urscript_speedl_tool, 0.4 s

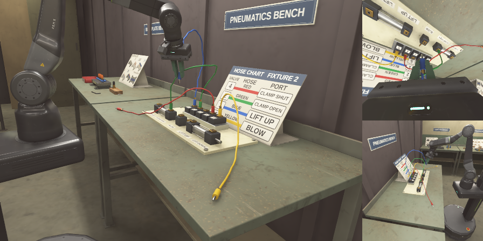R -4 108 1013, 16 90 41, -92 -1 39, 13. Base. Camera 356, 1 29 96, 100 -3 0

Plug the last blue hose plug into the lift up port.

speedl(in_tool([0.109, -0.146, 0.137, -0.27, -0.53, -0.43]), a=5)
rq_move(255)
set_base([0.000, 0.000, 0.000])
